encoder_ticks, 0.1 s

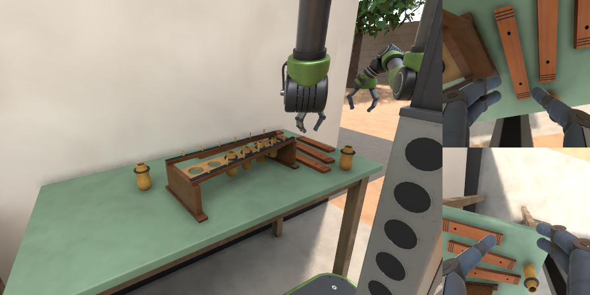R joints 46 -6 114 37 -90 118, 379 -439 207, 0 0 -100, -93 -38 0, 55, tips 0 -36 145, 12 35 147, -12 36 147. L joints -41 6 93 35 -82 115, 382 -123 161, 1 2 -100, -28 -96 -2, 41, tips 0 29 145, 12 -28 147, -12 -28 147. Torso joints 797. Base. Camera -305 623 475, 84 -40 -38, -45 -89 -4
2575,1978,3347,2465,1019,3385,55,0,-36,145,12,35,147,-12,36,147,1579,2120,3103,2446,1118,3361,41,0,29,145,12,-28,147,-12,-28,147,797,0,0,2048

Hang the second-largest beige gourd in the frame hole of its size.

2576,1978,3347,2466,1018,3385,56,0,-37,145,12,36,147,-12,36,147,1457,2150,3036,2477,1108,3281,41,0,29,145,12,-29,147,-12,-29,147,797,0,0,2048
